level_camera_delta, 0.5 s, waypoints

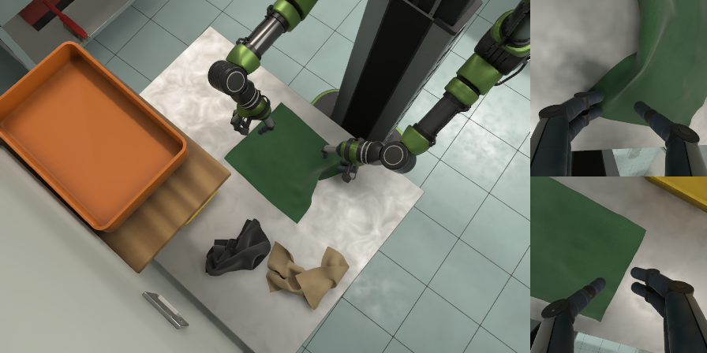R -43 1228 507, -8 99 -10, -97 -5 23, 34, tips 0 -26 146, 12 25 147, -12 24 146. L 197 1294 434, -32 94 14, -87 -35 36, 42, tips 0 30 146, 12 -29 146, -12 -29 146. Base. Camera 2141, 0 96 28, 100 0 0

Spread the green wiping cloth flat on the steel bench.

R479507476506439505500t500500499i500501500m500500500 L526497505500500500501i500499500m500499501 B500500500
